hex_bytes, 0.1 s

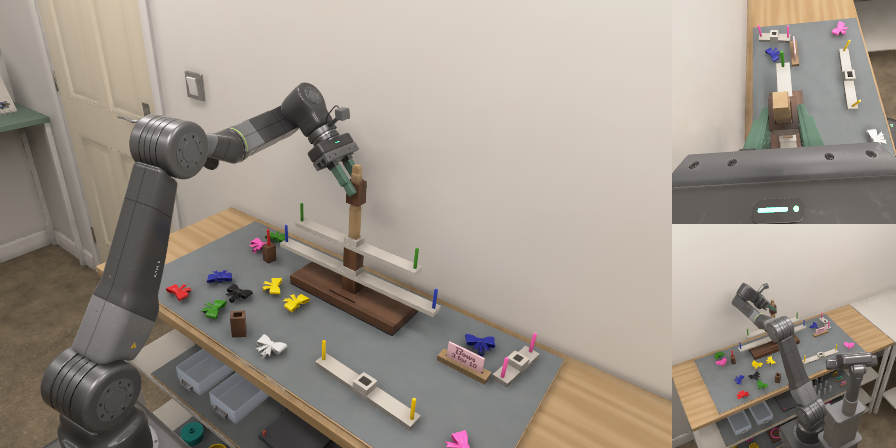R 53 459 1020, 54 72 -44, -63 -1 -78, 29. Base. Camera 773, 1 48 88, 100 -2 0

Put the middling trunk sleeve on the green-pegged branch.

7A4803864800800800D27800800800
